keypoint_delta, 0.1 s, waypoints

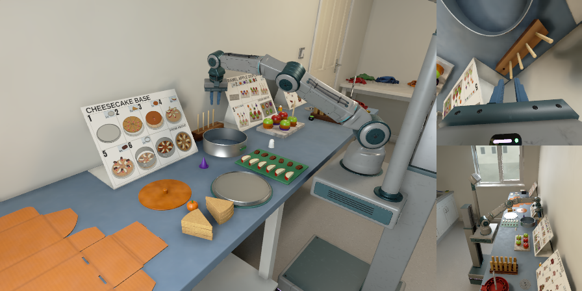R -5 371 1340, -2 96 28, -99 1 -12, 22. Base. Camera 544, 1 42 91, 100 -3 0

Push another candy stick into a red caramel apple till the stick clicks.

R496509499498501499498500498 B500500500
